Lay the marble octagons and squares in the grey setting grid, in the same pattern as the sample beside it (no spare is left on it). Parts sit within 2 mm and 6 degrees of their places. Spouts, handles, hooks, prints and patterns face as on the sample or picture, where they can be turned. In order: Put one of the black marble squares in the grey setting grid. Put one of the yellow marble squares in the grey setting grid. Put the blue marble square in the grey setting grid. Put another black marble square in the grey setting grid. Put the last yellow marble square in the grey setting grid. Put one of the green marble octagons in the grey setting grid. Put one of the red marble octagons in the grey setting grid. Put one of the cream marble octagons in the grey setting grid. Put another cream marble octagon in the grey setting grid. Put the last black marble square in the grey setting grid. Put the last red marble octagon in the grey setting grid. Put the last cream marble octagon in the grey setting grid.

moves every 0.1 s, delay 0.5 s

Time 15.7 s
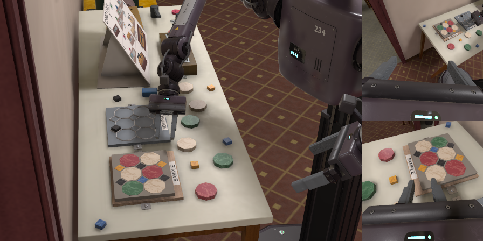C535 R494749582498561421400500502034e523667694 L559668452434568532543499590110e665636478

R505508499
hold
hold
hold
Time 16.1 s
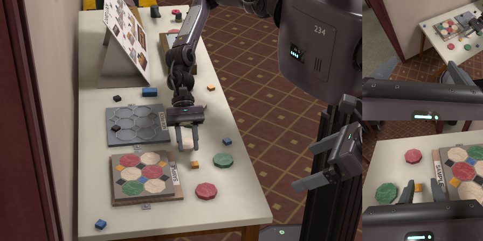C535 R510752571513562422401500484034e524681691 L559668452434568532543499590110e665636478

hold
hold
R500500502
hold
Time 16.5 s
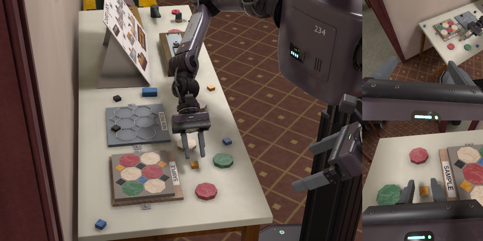C535 R512755570513562422401500483034e524683690 L559668452434568532543499590110e665636478

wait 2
R500504501
R500510501500501500500
R501511501
R501509501
R500506501
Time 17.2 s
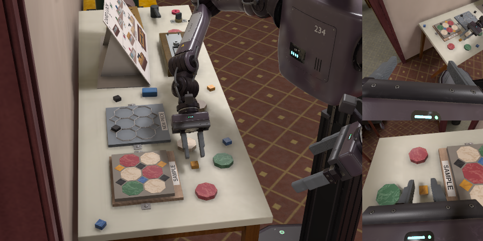C535 R512755570513562422401500483034e524682690 L559668452434568532543499590110e665636478

R500504501
hold
hold
R501500501500500500465
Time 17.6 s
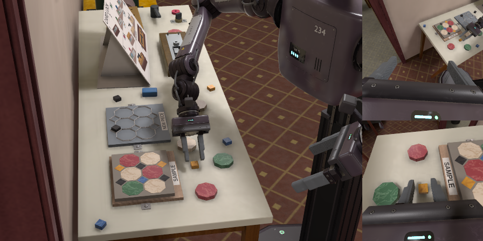C535 R512759570513562422401500484034e525685689 L559668452434568532543499590110e665636478

hold
hold
hold
hold
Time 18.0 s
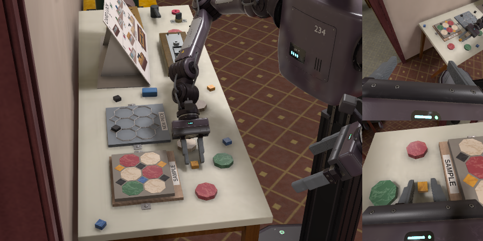C535 R512761570513562422401500484034e525686689 L559668452434568532543499590110e665636478

hold
hold
hold
R500492501
R498483502
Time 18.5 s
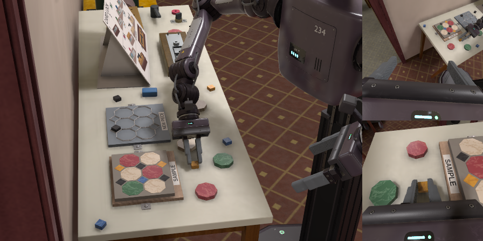C535 R512761570513562422401500484020e525686689 L559668452434568532543499590110e665636478

R491476509500502500500
R482473518500506500500
R472480526500510500500
R465490532499513500500
R462495534499514500500
R461496535500515500500
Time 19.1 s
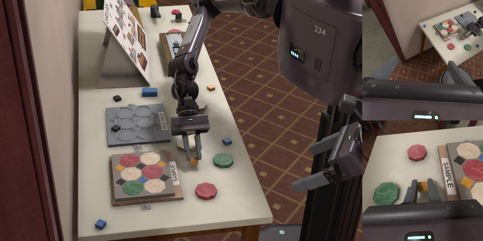C535 R510755572512562422401500485020e524680691 L559668452434568532543499590110e665636478

R461497535500516500500
R462498535500516501500
R462499534500515501500
R461500535500515500500
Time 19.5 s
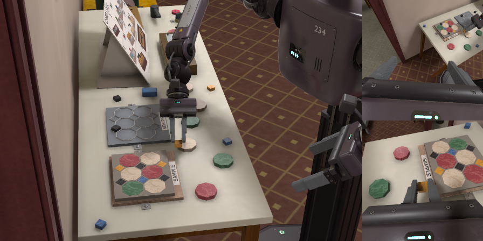C535 R495749585497562421400500504020e523660694 L559668452434568532543499590110e665636478

R462501535500515500500
R462502535500516501500
R462502534500516501500
R463503534500514500500
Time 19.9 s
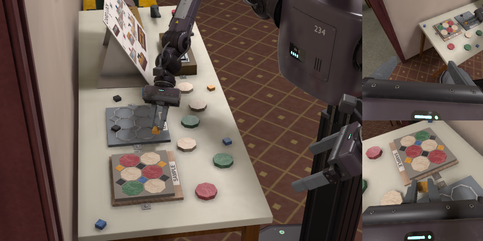C535 R477748600479562424404500527020e522647693 L559668452434568532543499590110e665636478

R464504533500511500500
R468506529500508500500
R479509520
R490511511
